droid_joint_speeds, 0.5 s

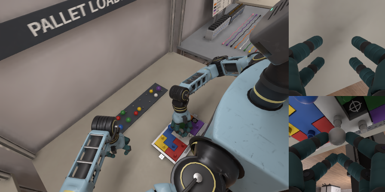R joints 46 34 -80 125 -107 85 27, 223 -17 951, -35 22 -91, -53 -85 0, 20, tips 19 -17 130, 19 19 131, -19 6 130, -19 -5 130. L joints 83 73 -97 127 -100 81 -71, 375 264 1009, 0 0 -100, -58 -81 0, 40, tips 18 28 131, 19 -28 131, -19 -28 131, -19 28 131. Torso joints 813. Base. Camera 92 326 1651, 49 -43 -76, -73 -68 -8

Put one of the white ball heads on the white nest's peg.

[-0.02, -0.02, -0.04, -0.05, -0.04, -0.02, -0.03, 0.95, 0.000, 0.000, 0.000, 0.000, 0.000, 0.000, 0.000, 0.000, 0.000, 0.000, 0.000, 0.000, 0.00, 0.00, 0.00, 0.00, 0.00, 0.00, 0.00, 0.64, 0.000, 0.000, 0.000, 0.000, 0.000, 0.000, 0.000, 0.000, 0.000, 0.000, 0.000, 0.000, 0.000, 0.000, 0.000, 0.000]
